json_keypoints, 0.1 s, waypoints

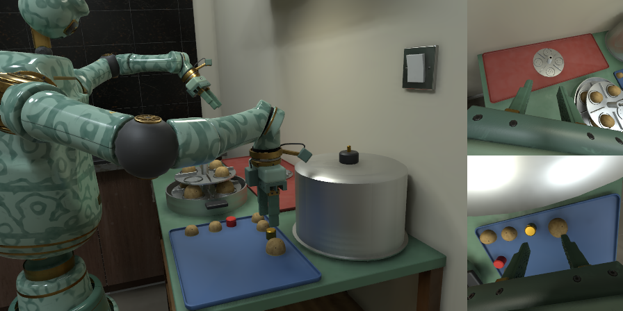R 533 -305 76, 0 0 -100, -1 -100 0, 55. L 569 297 268, 57 -31 -76, -48 -88 0, 44. Base. Camera 279 -996 399, 25 94 -24, 96 -27 -6
{"right": {"points": [533.1, -305.5, 196.2, 533.8, -267.7, 76.3, 532.8, -343.0, 76.2]}, "left": {"points": [500.9, 333.9, 359.8, 553.7, 269.1, 268.0, 584.2, 324.9, 268.2]}, "base": [0.0, 0.0, 0.000]}

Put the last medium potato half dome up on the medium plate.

{"right": {"points": [535.1, -335.6, 185.1, 535.9, -298.5, 64.9, 534.9, -373.8, 65.2]}, "left": {"points": [500.9, 334.0, 359.7, 553.7, 269.3, 267.9, 584.2, 325.1, 268.1]}, "base": [0.1, 0.0, -0.001]}
